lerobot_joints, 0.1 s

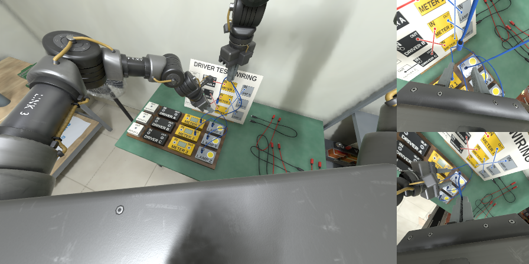R joints 122 19 -119 97 -68 28 -42, 543 -172 385, 0 0 -100, 47 -88 0, 3. L joints 91 4 -112 86 -36 -2 97, 550 -103 207, 13 -52 -84, -97 -24 0, 41. Torso joints 875. Base. Camera 117 -6 733, 48 -4 -87, -9 -100 0
{"right_j1.pos": 122.2, "right_j2.pos": 19.0, "right_j3.pos": -119.1, "right_j4.pos": 97.4, "right_j5.pos": -68.5, "right_j6.pos": 27.7, "right_j7.pos": -42.3, "right_grip.pos": 3, "left_j1.pos": 90.7, "left_j2.pos": 3.6, "left_j3.pos": -112.0, "left_j4.pos": 85.6, "left_j5.pos": -35.7, "left_j6.pos": -1.6, "left_j7.pos": 96.5, "left_grip.pos": 37, "t1.pos": 875.2, "forward.pos": 0.0, "left.pos": 0.0, "turn_left.pos": 0.0}

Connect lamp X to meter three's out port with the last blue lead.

{"right_j1.pos": 122.2, "right_j2.pos": 19.0, "right_j3.pos": -119.0, "right_j4.pos": 97.5, "right_j5.pos": -68.5, "right_j6.pos": 27.7, "right_j7.pos": -42.2, "right_grip.pos": 0, "left_j1.pos": 92.6, "left_j2.pos": 3.5, "left_j3.pos": -110.6, "left_j4.pos": 83.8, "left_j5.pos": -37.1, "left_j6.pos": 2.0, "left_j7.pos": 95.6, "left_grip.pos": 37, "t1.pos": 875.0, "forward.pos": 0.2, "left.pos": 0.0, "turn_left.pos": 0.0}
